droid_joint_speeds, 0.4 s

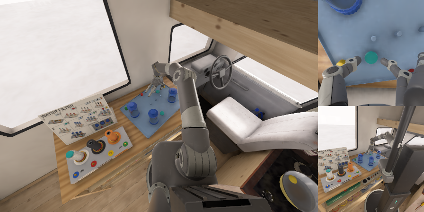R joints 3 74 31 54 -55 70 -113, 770 132 49, 0 0 -100, -50 87 0, 55, tips 0 -40 176, 30 124 157, 0 38 178, -30 125 157. Torso joints 842. Base. Camera 10 153 898, 55 -2 -84, -5 -100 0

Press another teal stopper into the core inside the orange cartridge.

[-0.01, 0.06, -0.01, -0.03, 0.00, -0.04, 0.01, 0.74, 0.000, 0.013, 0.000, 0.000, 0.000, 0.000, 0.000, -0.014, 0.000, 0.000, 0.000, 0.000, 0.000, 0.000, 0.000, 0.000]
